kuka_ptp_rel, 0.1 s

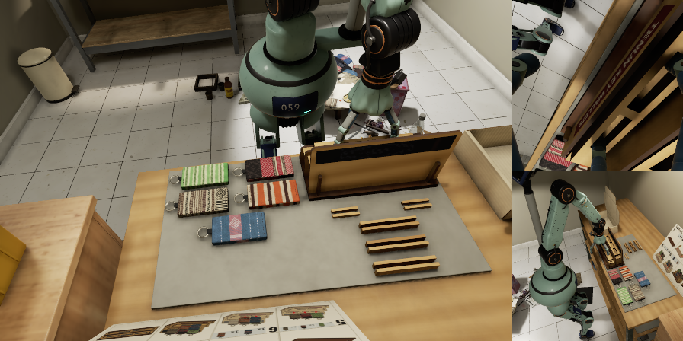R joints -19 16 130 -4 31 24, 313 117 82, -6 -2 -100, 100 -1 -6, 133, tips 0 -70 146, 65 41 147, -65 40 147. Torso joints 285. Base. Camera 845 -143 612, -65 -1 -76, 9 99 -8

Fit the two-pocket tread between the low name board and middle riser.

PTP_REL {A1 0.10, A2 0.05, A3 -0.02, A4 0.00, A5 -0.04, A6 -0.11}
GRIP(142.1)
